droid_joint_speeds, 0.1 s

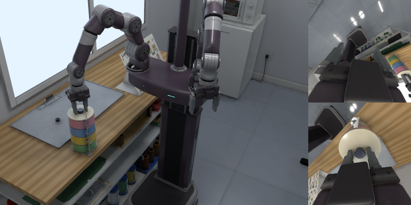R joints 16 19 34 97 1 31 -79, 412 -290 236, 0 1 -100, 89 -46 -1, 44. L joints 25 -18 24 125 0 49 20, 270 283 387, 1 0 -100, 71 -71 0, 94. Torso joints 882. Base. Camera 1352 652 1174, -72 -41 -56, -51 86 4

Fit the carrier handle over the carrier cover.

[0.01, -0.03, -0.01, 0.01, 0.00, 0.02, -0.01, 0.55, 0.00, 0.00, 0.00, 0.00, 0.00, 0.00, 0.00, 0.00, 0.000, 0.000, 0.000, 0.00]
